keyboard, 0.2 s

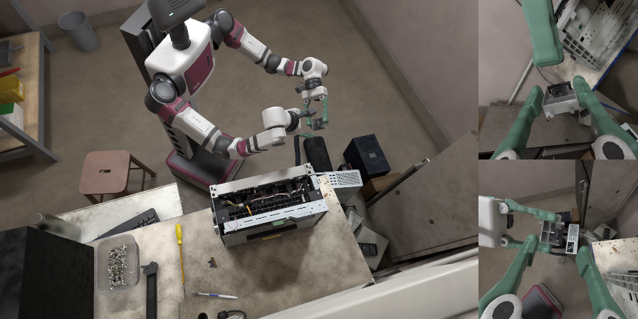R 222 927 570, 67 68 29, 2 37 -93, 62. L 263 961 610, 7 35 -93, -79 58 16, 48. Camera 1216, -3 90 43, 100 3 0

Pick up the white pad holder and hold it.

R> d5 f7 w5 k1 q1 L> a3 f1 w2 e1 l3 x10
